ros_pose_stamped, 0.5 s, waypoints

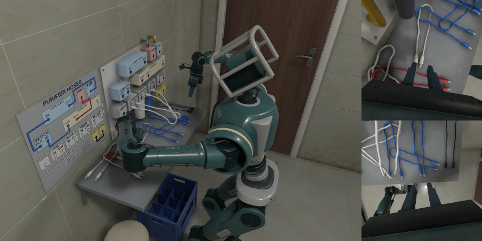R 366 -310 1052, 17 2 -99, 15 -99 1, 28. L 528 49 929, 11 -49 -86, -98 -21 -1, 28. Base. Camera -62 955 1763, 30 -78 -56, -93 -37 1
right_pose: {position: {x: 0.3658, y: -0.3102, z: 1.0523}, orientation: {x: -0.994, y: -0.075, z: -0.083, w: 0.002}}
right_gripper: {position: 0.0276}
left_pose: {position: {x: 0.5281, y: 0.0494, z: 0.9290}, orientation: {x: 0.751, y: -0.606, z: 0.207, w: 0.162}}
left_gripper: {position: 0.0278}
base: {forward: 0.0000, left: 0.0000, turn_left: 0.000}

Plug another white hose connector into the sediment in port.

right_pose: {position: {x: 0.3658, y: -0.3105, z: 1.0527}, orientation: {x: -0.994, y: -0.075, z: -0.084, w: 0.002}}
left_pose: {position: {x: 0.5265, y: 0.0500, z: 0.8692}, orientation: {x: 0.743, y: -0.612, z: 0.213, w: 0.167}}
base: {forward: -0.0001, left: 0.0000, turn_left: 0.000}
